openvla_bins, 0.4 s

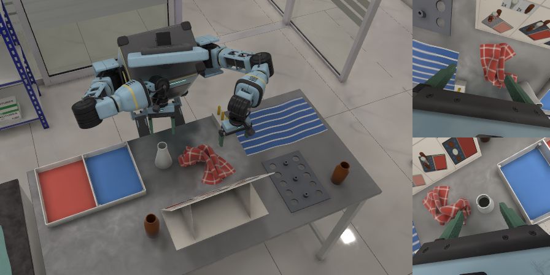R -188 -24 1696, 3 93 38, -99 8 -12, 80. L 117 7 1665, -4 62 79, -91 30 -28, 110. Base. Camera 2361, 4 -62 -79

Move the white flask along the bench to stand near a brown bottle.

121 137 136 128 128 128 185 128 128 128 128 128 128 255 128 128 128
